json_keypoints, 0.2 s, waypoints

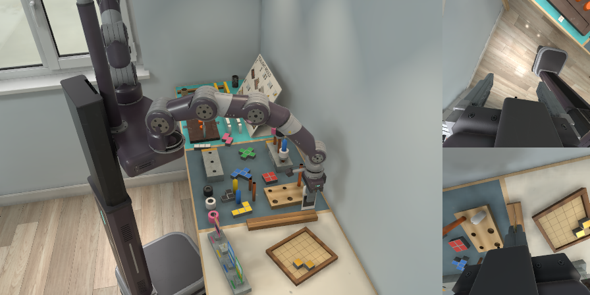R 473 -511 919, 0 1 -100, -39 -92 -1, 4. L 174 528 1133, 0 0 -100, 0 -100 0, 94. Base. Camera -338 -1222 1978, 41 68 -61, 84 -54 -4
{"right": {"points": [473.0, -512.1, 1039.2, 478.2, -500.3, 919.3, 468.7, -522.5, 919.1]}, "left": {"points": [174.0, 527.8, 1252.8, 173.7, 470.7, 1132.8, 173.7, 584.7, 1132.8]}, "base": [0.0, 0.0, 0.000]}

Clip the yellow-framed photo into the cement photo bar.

{"right": {"points": [466.0, -512.3, 1093.2, 468.6, -498.8, 973.3, 462.5, -522.5, 973.0]}, "left": {"points": [173.8, 527.9, 1252.8, 173.7, 470.8, 1132.9, 173.7, 584.8, 1132.7]}, "base": [-0.1, 0.0, 0.000]}
